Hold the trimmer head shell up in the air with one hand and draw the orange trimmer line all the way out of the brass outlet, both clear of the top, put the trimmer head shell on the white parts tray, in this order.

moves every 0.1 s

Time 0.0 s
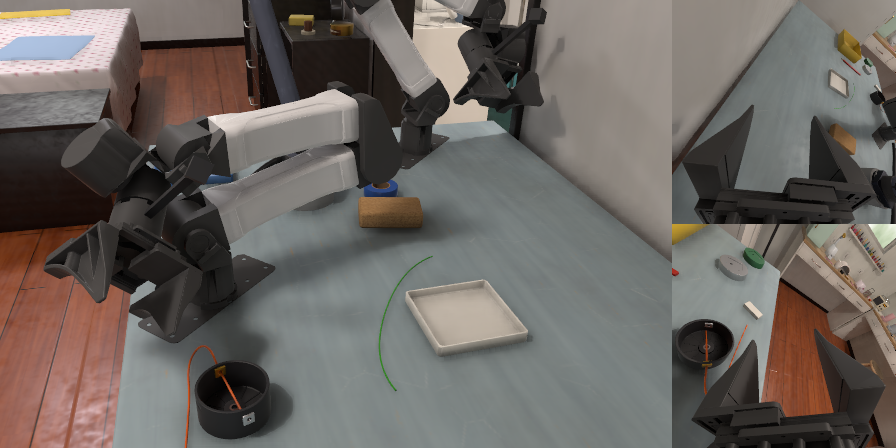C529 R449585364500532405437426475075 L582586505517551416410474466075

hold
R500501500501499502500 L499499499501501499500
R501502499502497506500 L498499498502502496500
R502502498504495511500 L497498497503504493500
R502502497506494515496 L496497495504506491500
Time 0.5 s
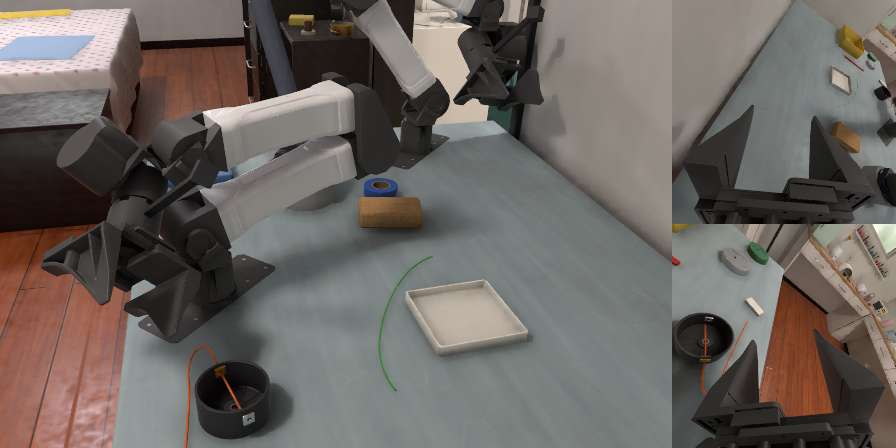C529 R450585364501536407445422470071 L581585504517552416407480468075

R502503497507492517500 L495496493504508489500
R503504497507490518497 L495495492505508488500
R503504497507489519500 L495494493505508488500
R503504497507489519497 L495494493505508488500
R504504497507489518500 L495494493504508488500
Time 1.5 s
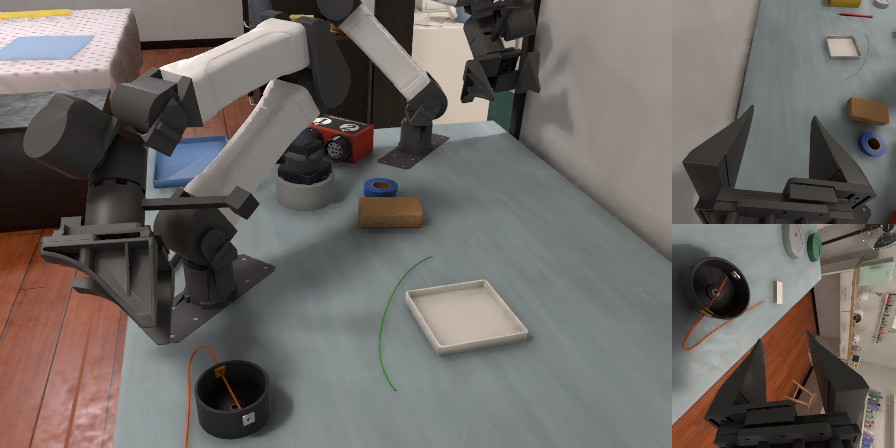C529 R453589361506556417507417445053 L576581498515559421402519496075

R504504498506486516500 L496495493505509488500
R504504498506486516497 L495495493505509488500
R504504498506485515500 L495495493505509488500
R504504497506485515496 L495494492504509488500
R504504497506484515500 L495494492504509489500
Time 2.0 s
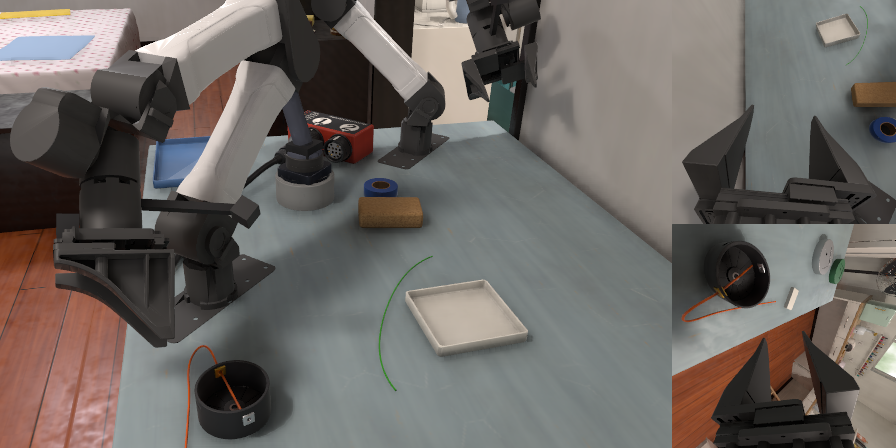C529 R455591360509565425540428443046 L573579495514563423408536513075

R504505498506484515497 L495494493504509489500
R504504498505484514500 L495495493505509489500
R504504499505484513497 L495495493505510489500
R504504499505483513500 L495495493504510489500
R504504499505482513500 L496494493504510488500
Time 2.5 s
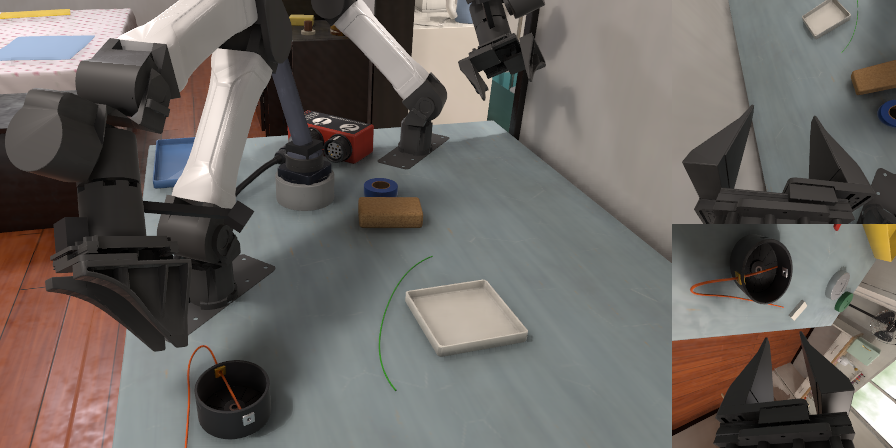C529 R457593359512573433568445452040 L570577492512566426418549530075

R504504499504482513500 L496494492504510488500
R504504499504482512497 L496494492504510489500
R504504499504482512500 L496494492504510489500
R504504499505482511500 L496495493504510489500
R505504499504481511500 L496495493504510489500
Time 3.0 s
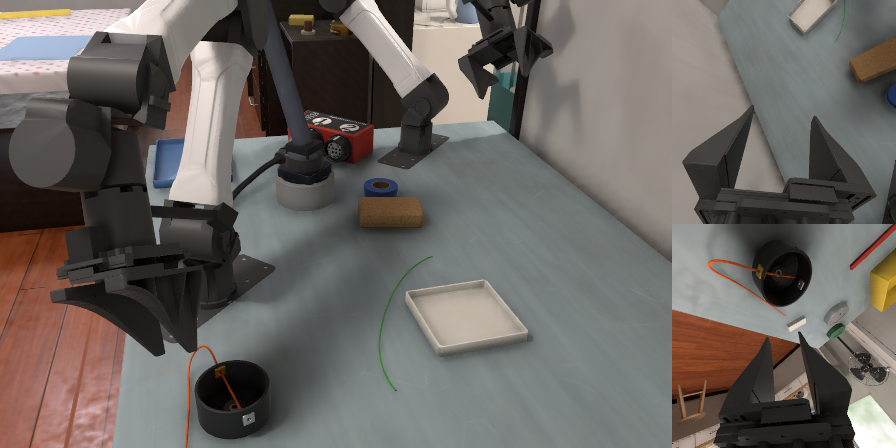C529 R459594358515580442588463471037 L567575488511569429434559546075

R505504499504481510500 L496495493504510489500
R505503499504480510500 L496494492504511489500
R504504499504480510500 L496494491504511489500
R504504499503480509500 L495494491504511489500
R504504499503480508500 L496495492504511489500
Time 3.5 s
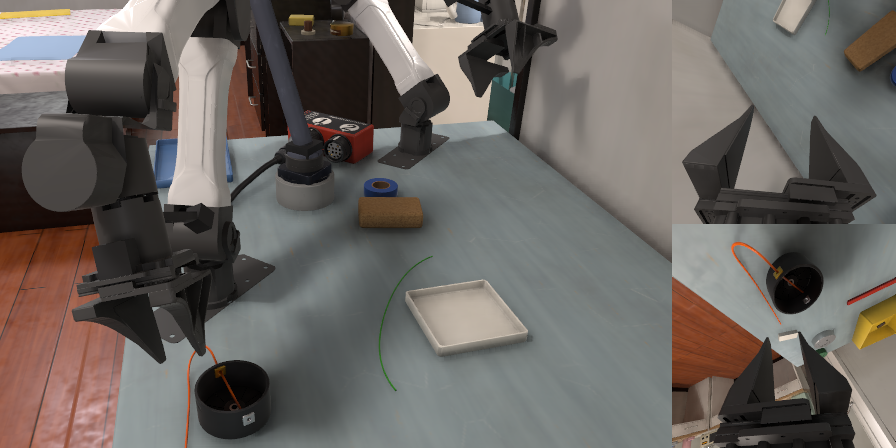C529 R461596358519586452598478499037 L564573485510572432454564561075

R505504499503480508500 L496495492504511489500
R505504500503480508500 L496495492504511490500
R505504500503480507500 L495495493504511490500
R504504501503479507500 L495495493504511490500
R504504501503479506500 L495495494504511490500
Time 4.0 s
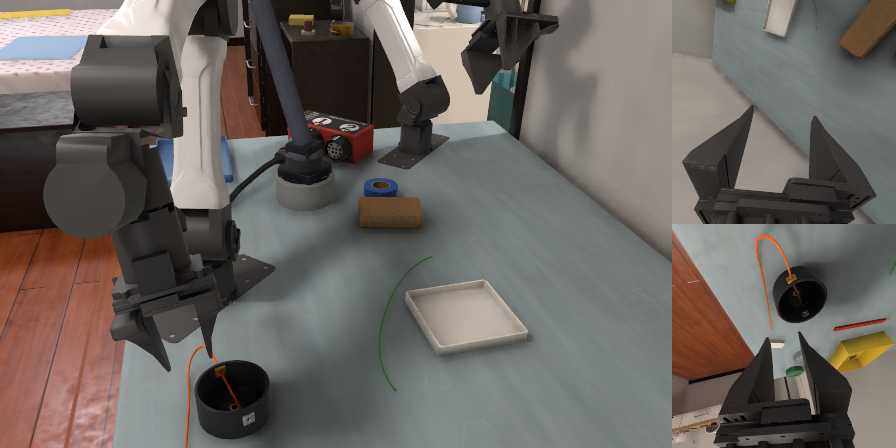C529 R463598358522590463595489530037 L562571482510575435476565572075

R504504501502479506500 L495496493504511491500
R504504500502478505500 L494496493504512491500
R505503500502478505500 L494495493504512491500
R505503500502478504500 L494495493504512491500
R506503501502479503500 L495495493504512491500
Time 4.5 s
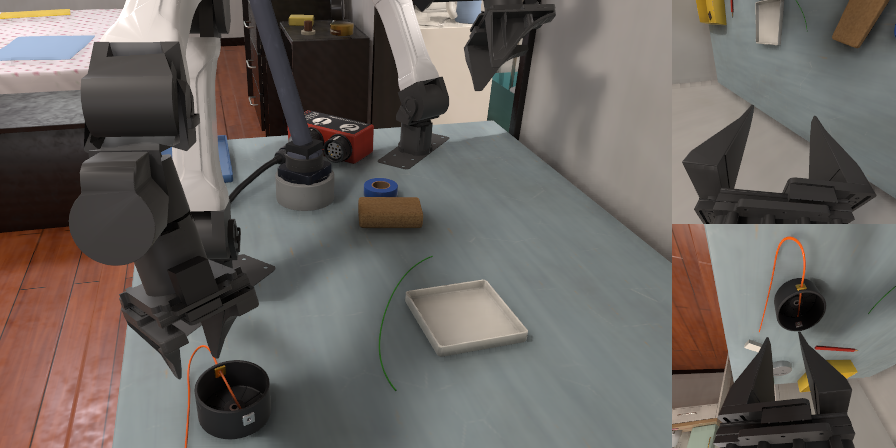C529 R465600358526593474580495560037 L559568479508578438500563578075

R506504501502479503500 L495496493504512491500
R506504501501478502500 L495495493504512491500
R505503501501478502500 L494496493504512492500
R505503501501479501500 L494495493504512492500
R504503501501482501500 L495496494503510493500
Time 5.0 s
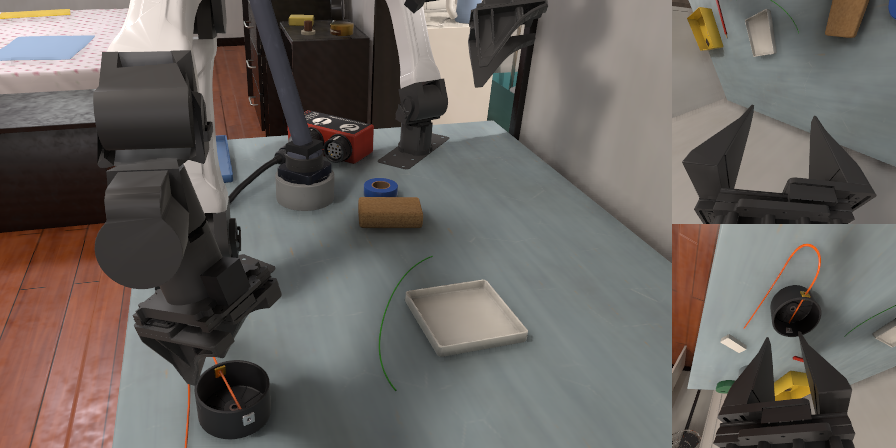C529 R467601358529595486556496583037 L557566475507580441523556579075

R503503501501485500500 L497497495502508494500
R502502500500490500500 L498499497502505496500
L499500499501503498500
R501500500
hold
hold
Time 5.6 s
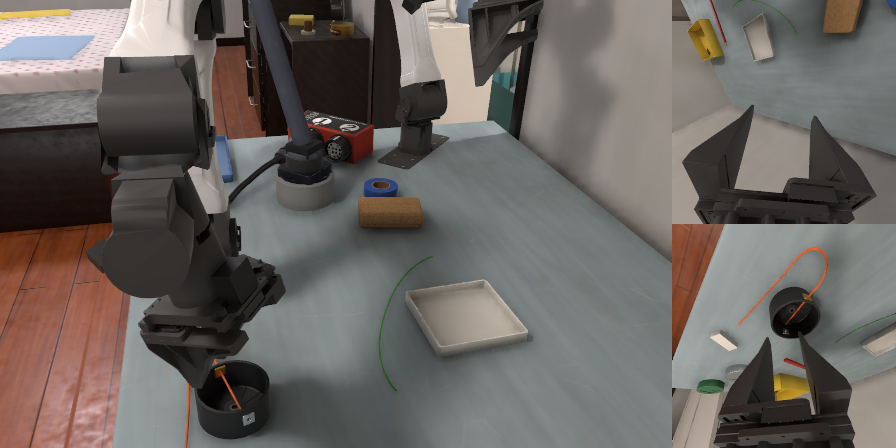C529 R467602359530595489546496588037 L556566474507581442531554579075

R500505496500498500500
R499512489499496500500
R500522486498494500500
R504529488497493501500
R506529492498494501500
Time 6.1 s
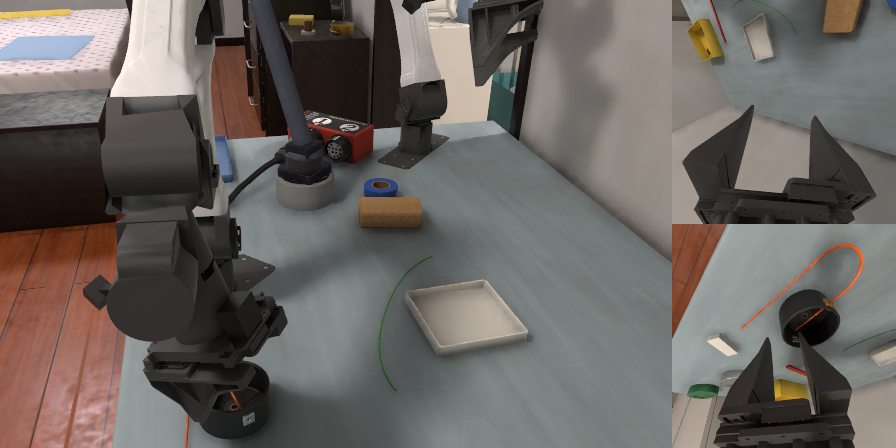C529 R468610354530595489540499592037 L556566474507581442531554579075

R507525495498495501500
R505517497499496500500
R503509499
hold
R500501500500500500463
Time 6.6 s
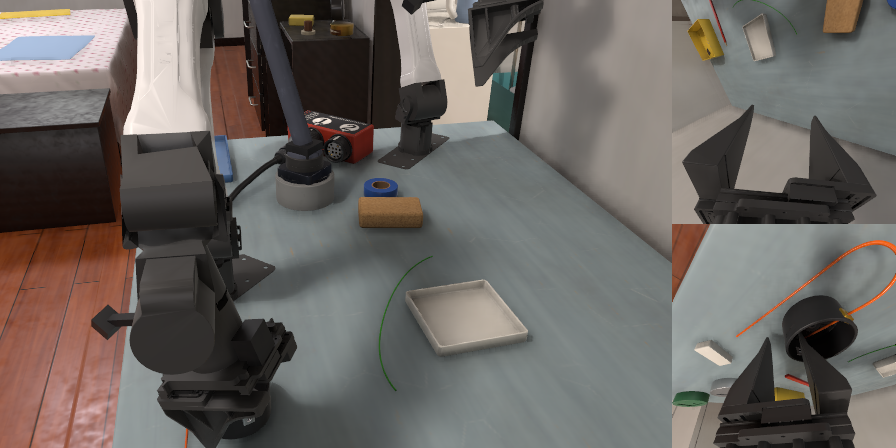C529 R470616353530595489536500593037 L556566474507581442531554579075

hold
hold
hold
hold
hold
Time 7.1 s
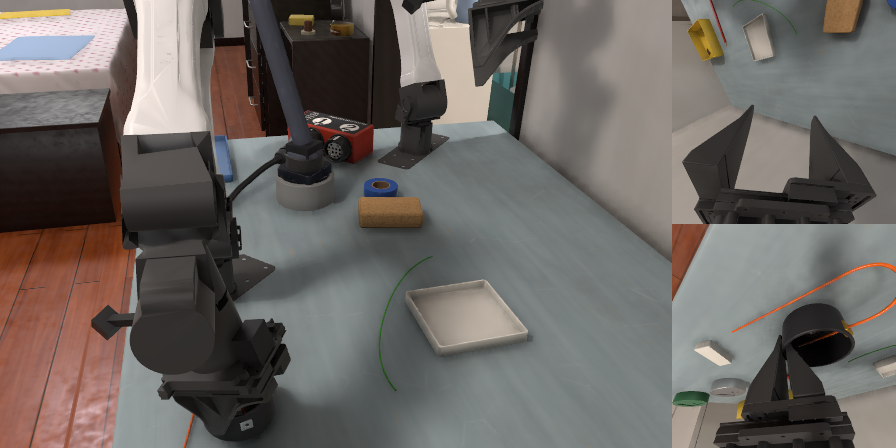C529 R470616353530595489536500593004 L556566474507581442531554579075

R504488503 L499499499501503498500
R507475507 L498499498502506496494
R512460511500501500500 L497498496502509494500
R516451514501503500500 L497498495503512492493
R520447519502505499500 L496497494503513492500
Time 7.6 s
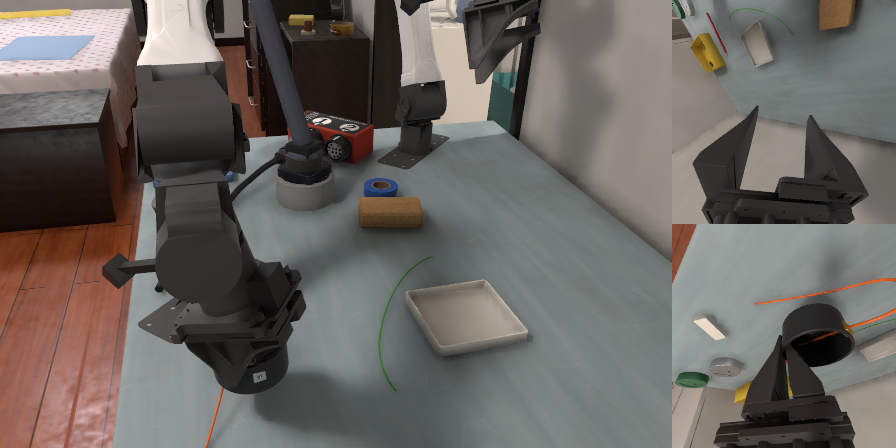C529 R475601357530595488538499592004 L555565473506582444545548575064

R522448523502506499500 L496497494504514491493
R526450529502506499500 L495497494504514491500
R530455532503506499500 L496497494503514491494
R534461536503506498500 L496496495503514492500
R536468540503506498500 L496496495503515492496
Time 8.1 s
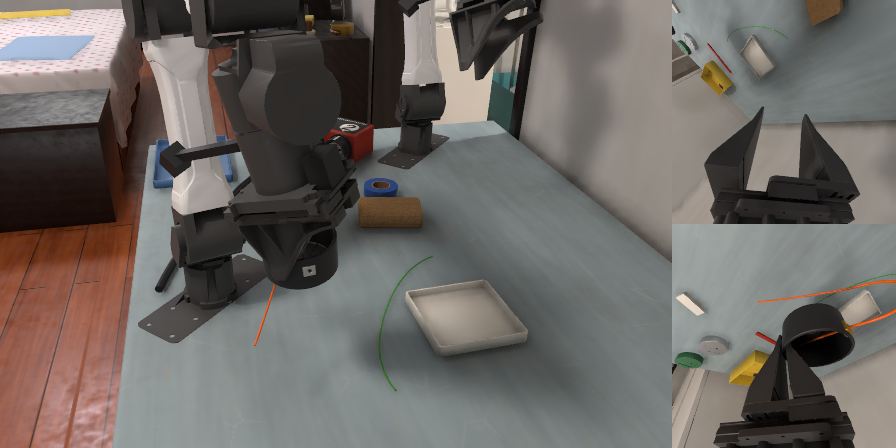C529 R489580371532594489547495588004 L553563470505584447567537565047

R537475543502507499500 L496496495504515491500
R539482544502507499500 L496497494504515491500
R540489544502506499500 L495497494503514492500
R541494544502506499500 L495497495503515492500
R542496545502506499500 L495496495503515492500
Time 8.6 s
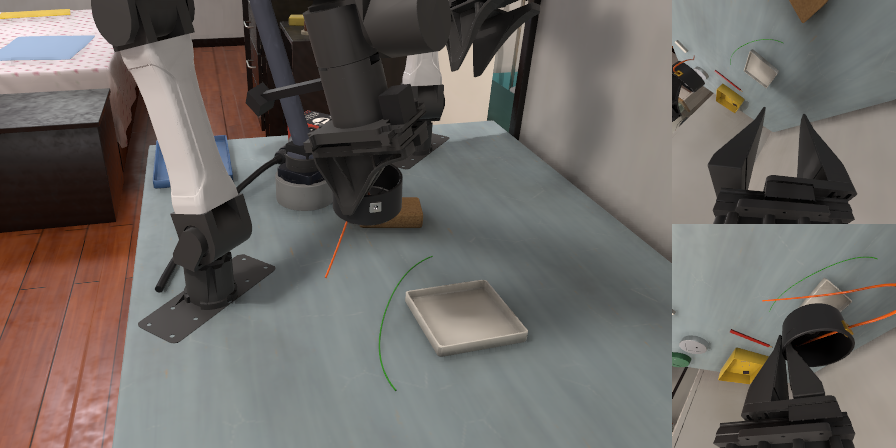C529 R507573392532594489555490583004 L551561467504586450584524548047

R542498546502506499500 L495496494503515492497
R542499547503506499500 L495496494503515492500
R541499546503506499500 L496496494503515492500
R541498546502506499500 L496497494503515493500
R541498547502505498500 L496497494503515493500
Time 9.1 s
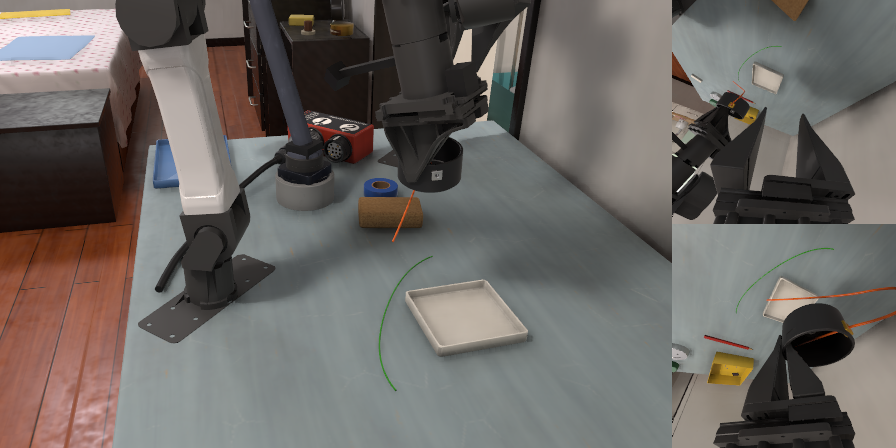C529 R527573413533594489563486576004 L548560465503588453596511527044

R540499546502505498500 L495497495503515493500
R538500543503505499500 L495496495503514493500
R532499536502505499500 L496496496503512494500
R525499528 L498497496502509496500
R514499517501502500500 L499499498501505498500
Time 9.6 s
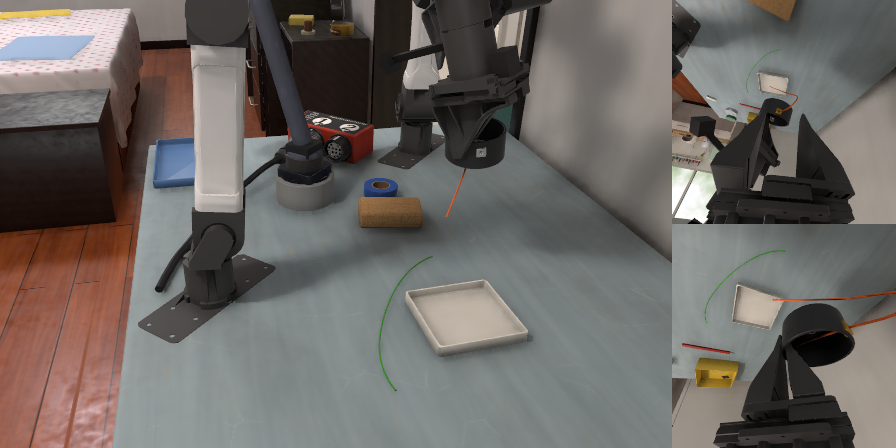C529 R542572430535593490568482571004 L547558463502590456600502509044

hold
L500500500500501499500
hold
hold
hold
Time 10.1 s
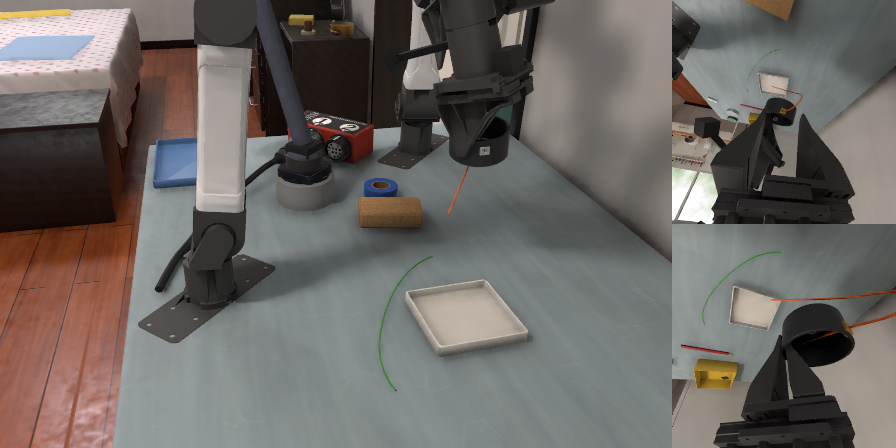C529 R542572431534593490568482571004 L547558462502590456600501508044

hold
hold
hold
hold
hold
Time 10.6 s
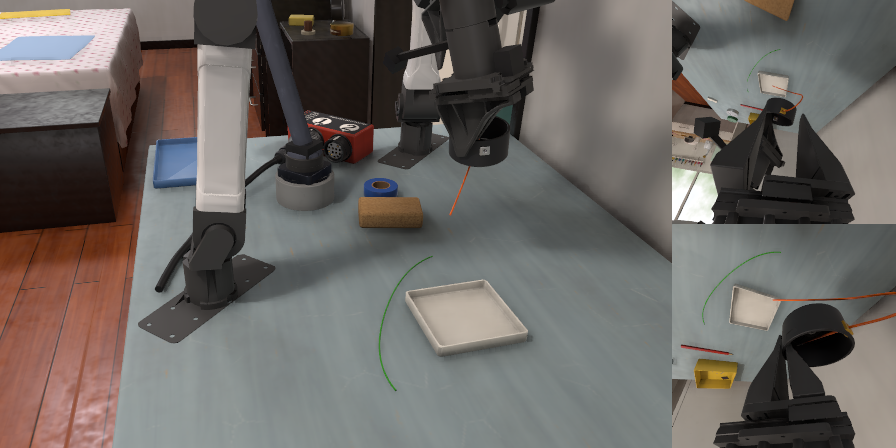C529 R542572431534593490568482571004 L547558462502590456600501508044

hold
hold
L504504493500502503500
L508508486499503506497
L511514478499505509500
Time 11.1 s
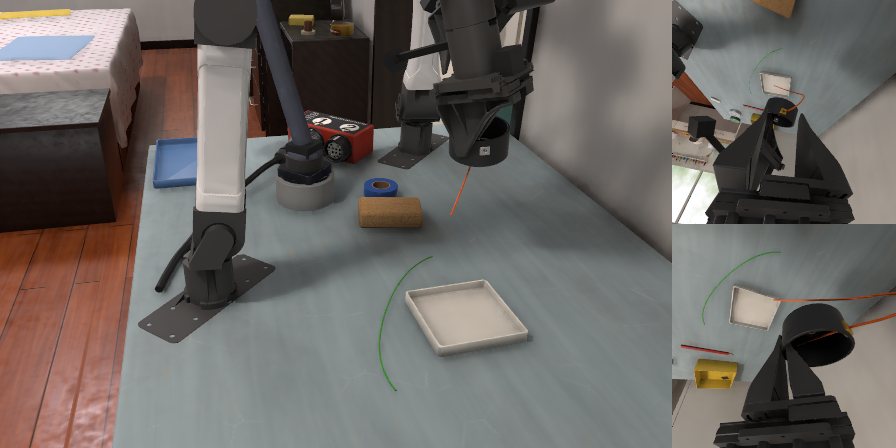C529 R542572431534593490568482571004 L548560459497590456600506505041

L512518475498506511493
L508521476498507511500
L504520480498506510496
L500518484498505508500
L498514488498503506500
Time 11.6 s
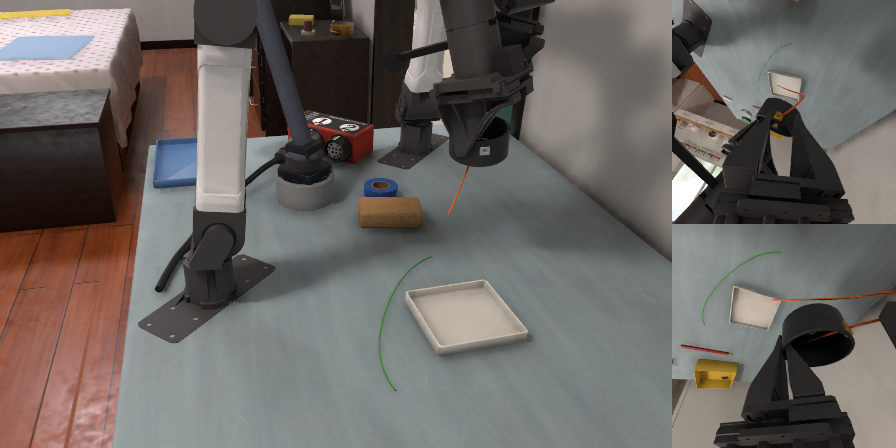C529 R542572431534593490568482571004 L551569450479587455598521496030

L498509493499502504500
hold
hold
L500501499500500500470
hold
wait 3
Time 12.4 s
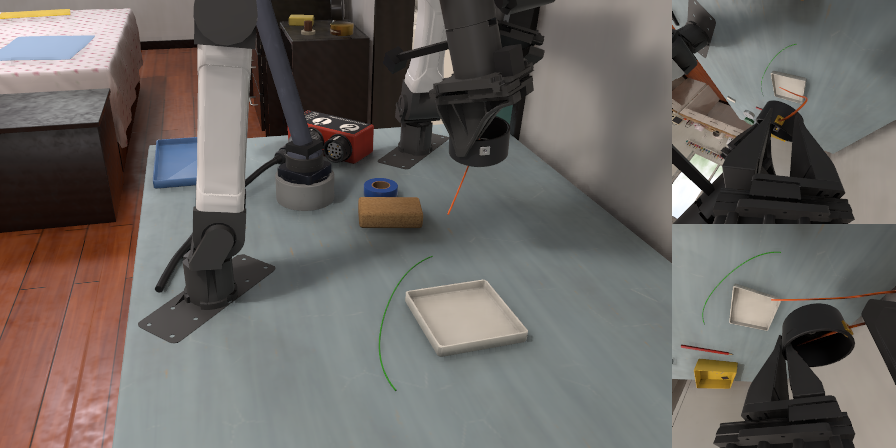C529 R542572431534593490568482571004 L550570449477586455597524495030

hold
hold
hold
L502501500500500499500
hold
hold
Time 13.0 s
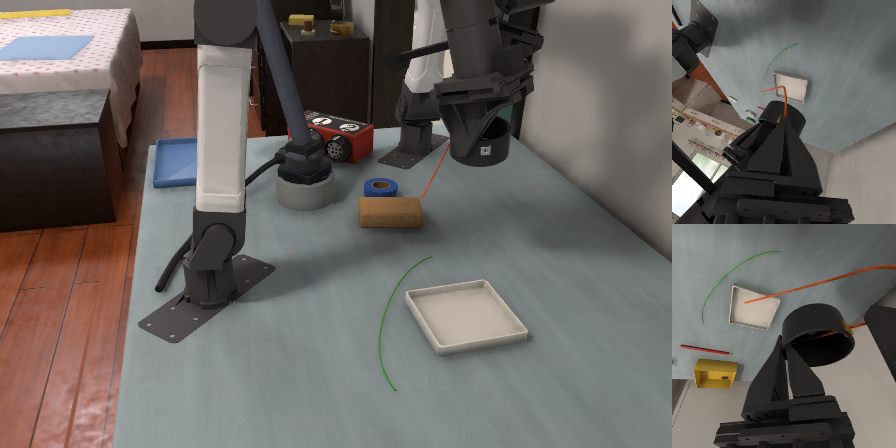C529 R543572431535593490568482571004 L550570449476585454597525495000

L503499508
L503497516
L504495527
L504494535
L504493540
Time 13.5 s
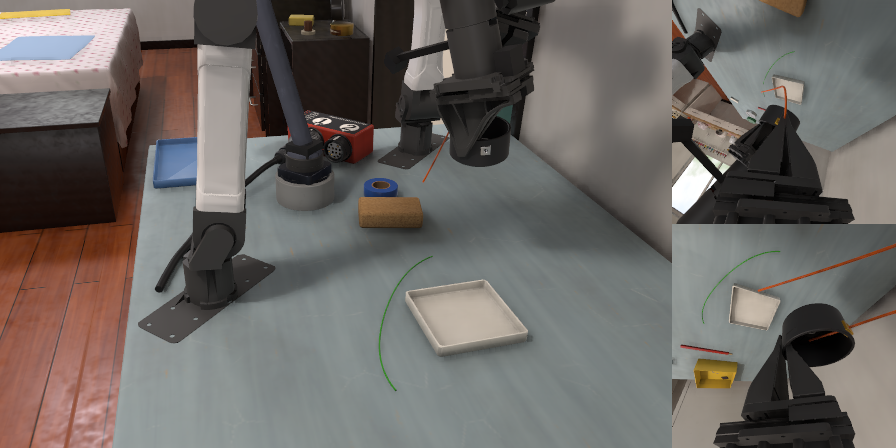C529 R543572431535593490568482571004 L551568458476585453597524494000

L503492541
L502493540
L502494537
L501495531
L501495524
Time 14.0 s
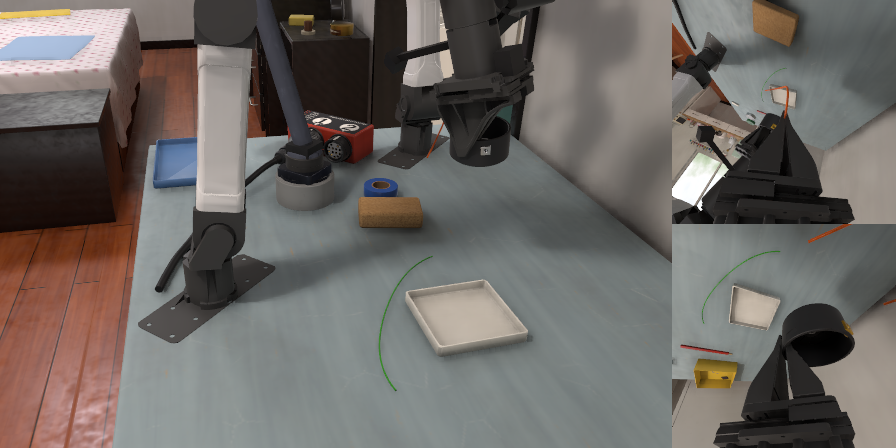C529 R543572431535593490568482571004 L552565474477586454597523495000

L500497514
hold
hold
hold
R498507492499499501500 L502508501501500499500
R495514483498498502500 L504517501502500497500
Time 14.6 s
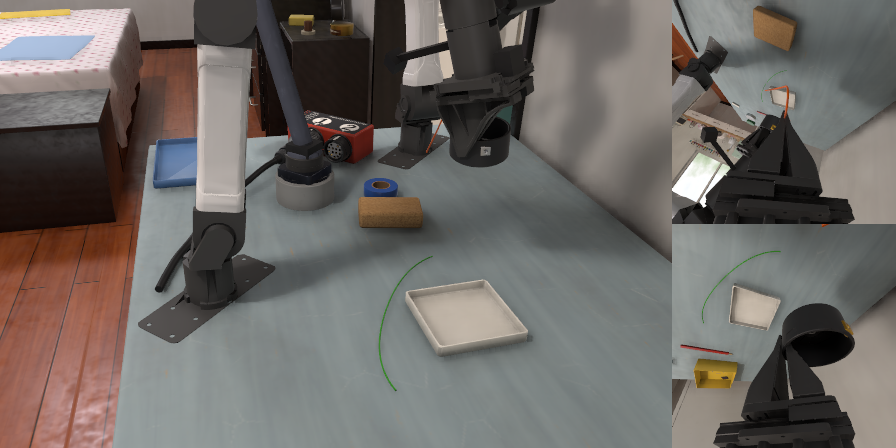C529 R542573430534593490568483571004 L552565477477586454597523495000

R493523473497496503500 L506527500503499494500
R492529466497495503500 L508533499503499492500
R492533463496494504500 L508539499503499491500
R493534462496494504500 L508541500504499491500
R493536462496494504500 L508542501504498491500
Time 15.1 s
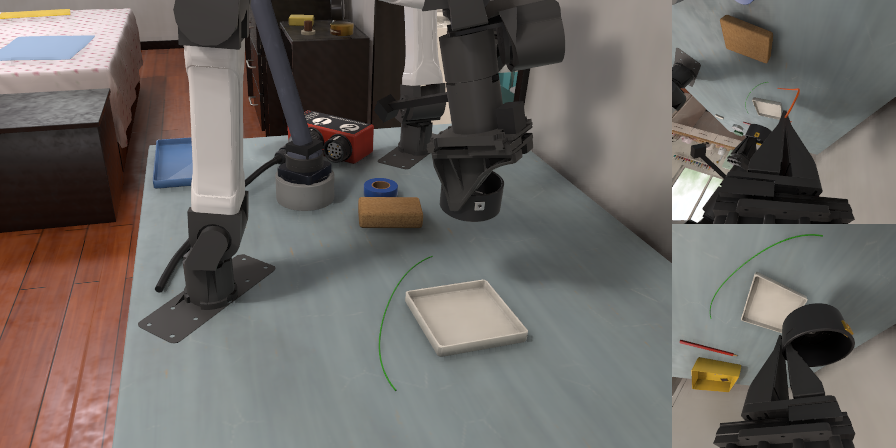C529 R539586415529595487563491577004 L555580477488590459599512497000

R493537464496494504500 L509541501504498491500
R493539468496495504500 L508540501504498491500
R494539473497495504500 L507537501504499492500
R495535479498495504500 L505532501504499493500
R496527485498496503500 L503525501503499495500
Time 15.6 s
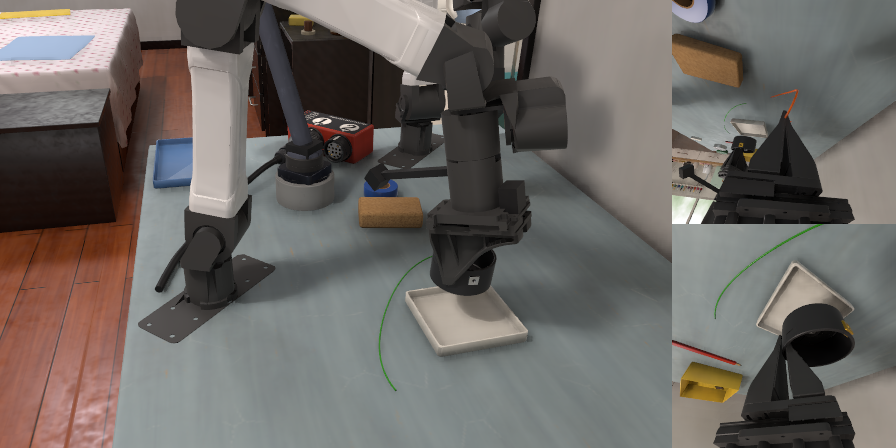C529 R536604401524596483557500582004 L559598477502593464600498500000

R498516491 L502515501
R499507496
L500502500500500499500
hold
hold
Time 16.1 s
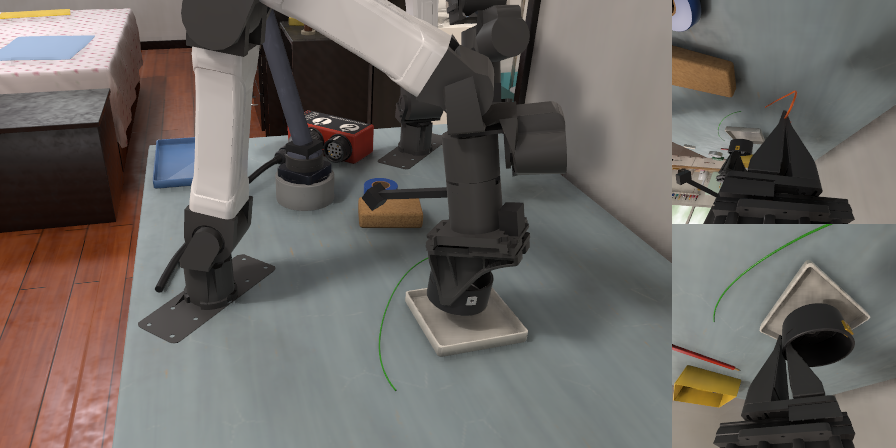C529 R535608399523596483556502583004 L559602477504594466600495500000

R503505498 L500508499
R506510497 L500517499
R507515497 L501527500
R506518498 L501531500
R503518498 L500530500
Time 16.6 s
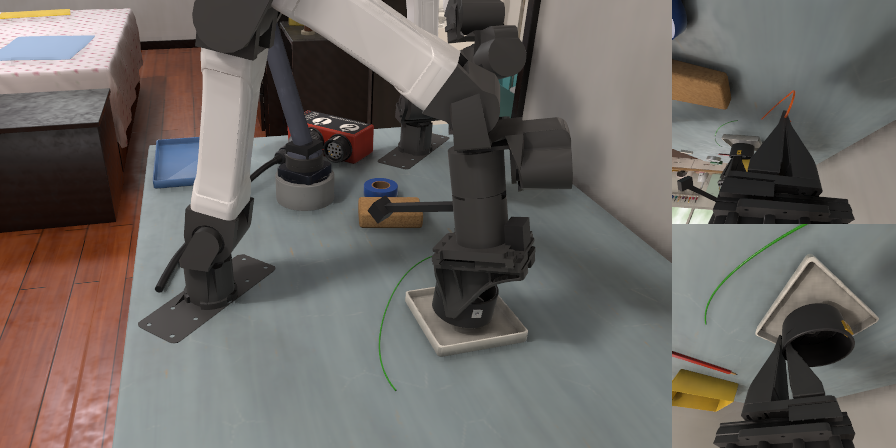C529 R537612398523596483556502583004 L559610477504594466600495501000

R501515499 L500523500
R500509499 L501514500
R501508500
R501507500
hold
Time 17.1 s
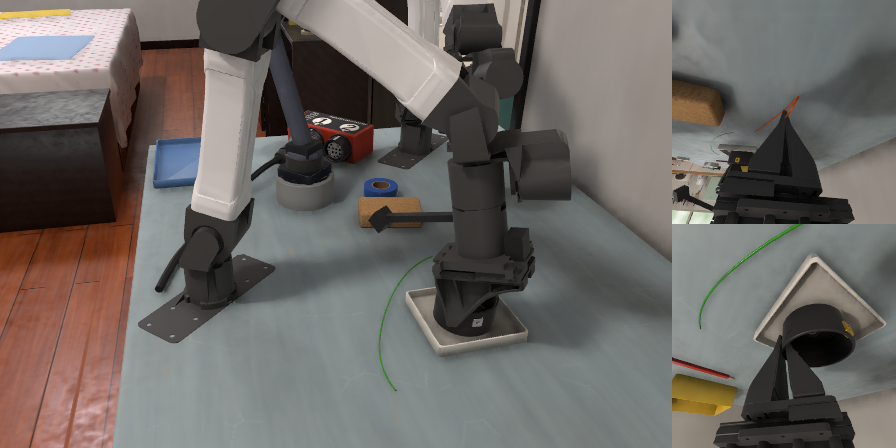C529 R537615397524596483556501583004 L559616477505594466600495501000

R501506500500500500522 L500501499500500500526
hold
L501500499
L501500499499500500500
R501500500 L500498500
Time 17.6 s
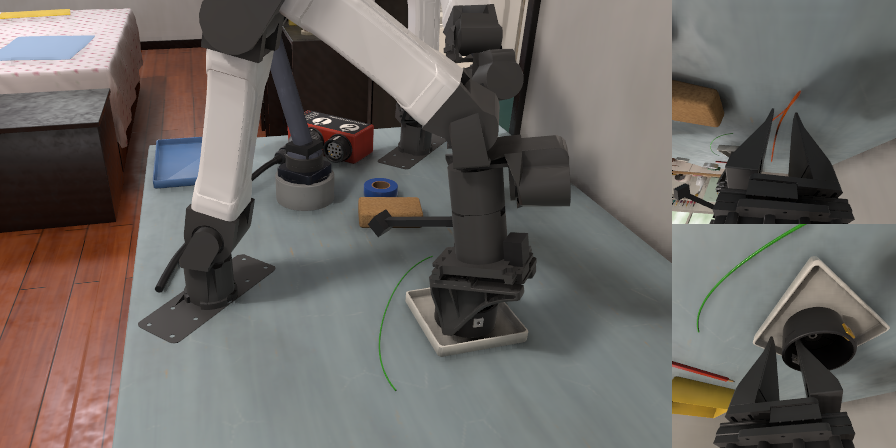C529 R537616397523596483556501583026 L559616477504594466600496501026

R498492501 L500489503
R495481502500500500500 L499479507
R491467504 L498467512
R487457506500500500524 L497459518500500500524
R483454508 L496455522
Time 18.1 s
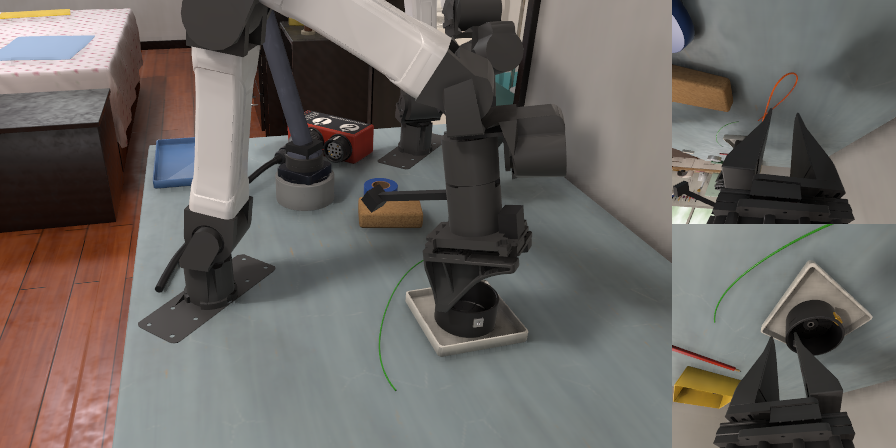C529 R535605399523596483555501583035 L559605481505594465600495501041

R480456509500500500540 L496458524500500500534
R481463508 L496464522
R485473506 L496472518
R491484504 L497483511
hold
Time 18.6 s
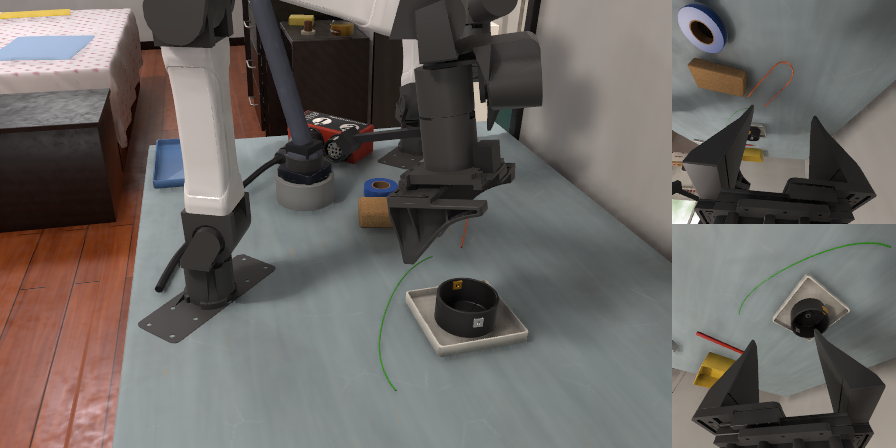C529 R527590402523596483555501583075 L557590489505594465600495501075

L500498502
hold
hold
hold
hold
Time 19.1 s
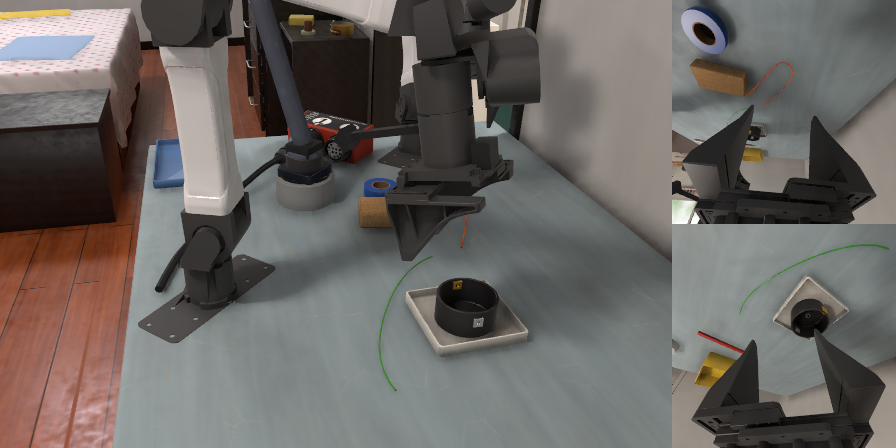C529 R527590402523596483555501583075 L557590490505594465600495501075

hold
hold
hold
hold
hold
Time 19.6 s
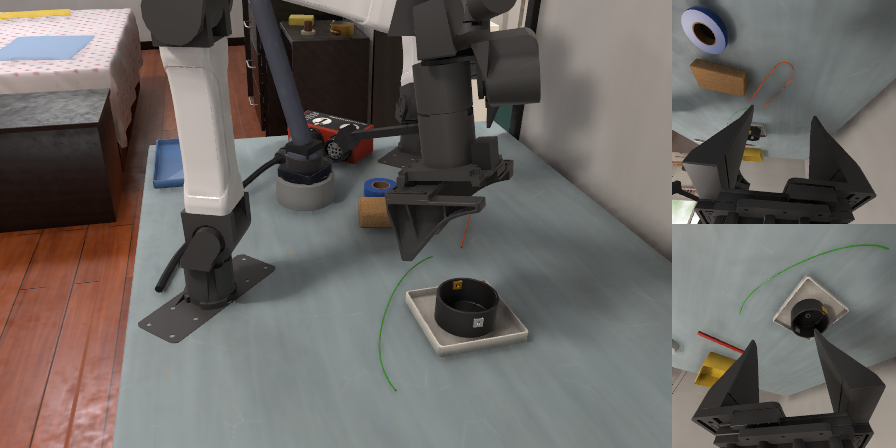C529 R527590402523596483555501583075 L557590490505594465600495501075

hold
hold
hold
hold
hold
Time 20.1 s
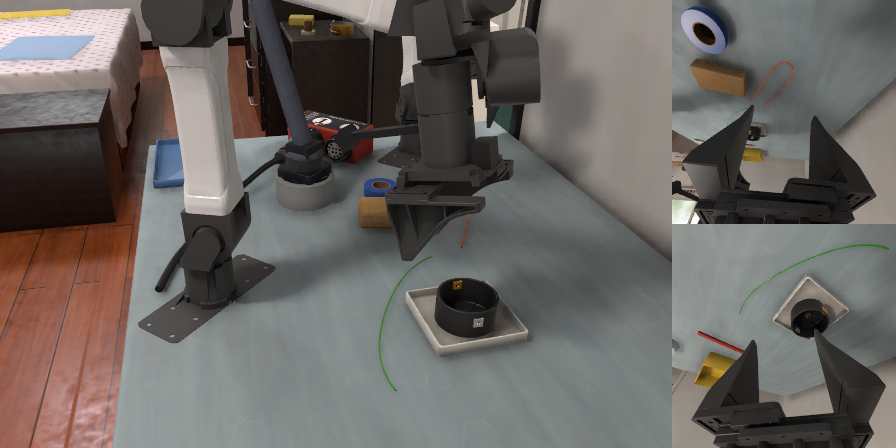C529 R527590402523596483555501583075 L557590490505594465600495501075

done
